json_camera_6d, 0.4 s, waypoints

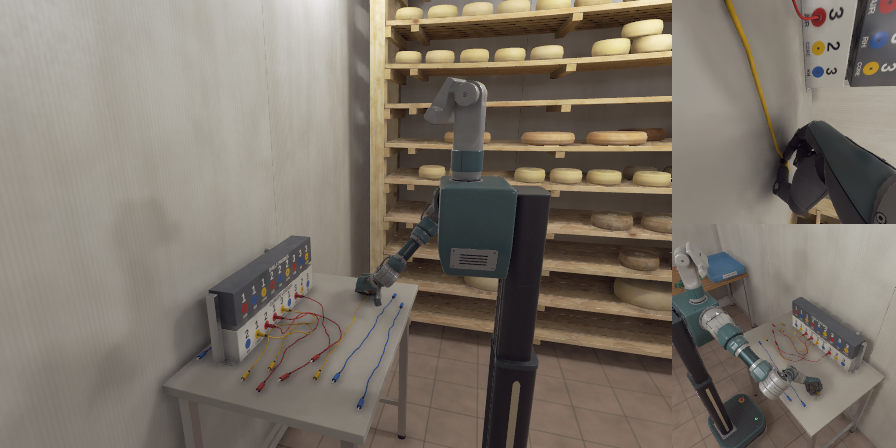R 137 296 1662, 26 51 82, -94 -8 34, 2, tips 17 34 106, 18 58 107, 6 44 70, -10 40 62, -21 40 56. Base. Camera 733, -2 -96 -27
{"arm": {"position": [0.137, 0.296, 1.662], "rotation": [-0.236, 0.858, -0.456, -0.937, -0.077, 0.341], "gripper": 0.002, "thumb": [0.017, 0.034, 0.106], "index": [0.018, 0.058, 0.107], "middle": [0.006, 0.044, 0.070], "ring": [-0.010, 0.040, 0.062], "little": [-0.021, 0.040, 0.056]}, "base": [0.000, 0.000, 0.000]}

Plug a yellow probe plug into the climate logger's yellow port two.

{"arm": {"position": [0.135, 0.292, 1.657], "rotation": [-0.237, 0.858, -0.455, -0.937, -0.078, 0.341], "gripper": 0.000, "thumb": [0.017, 0.036, 0.105], "index": [0.018, 0.055, 0.106], "middle": [0.006, 0.044, 0.066], "ring": [-0.010, 0.040, 0.059], "little": [-0.021, 0.040, 0.053]}, "base": [0.000, 0.000, 0.000]}
